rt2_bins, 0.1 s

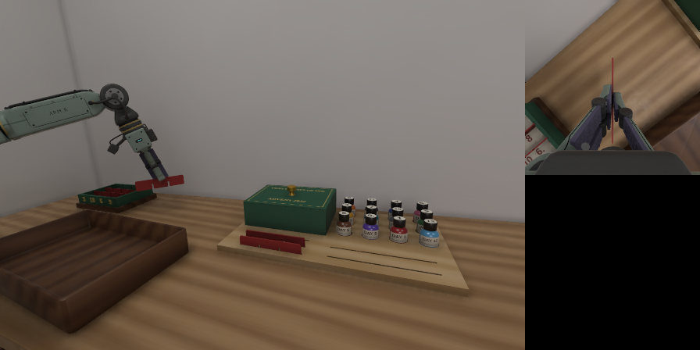R 774 37 131, 24 -25 -94, -72 -69 0, 2. Base. Camera 143 -510 293, 92 31 -23, 31 -95 -6

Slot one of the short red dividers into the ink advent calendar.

0 132 147 128 127 128 139 255 128 128 128
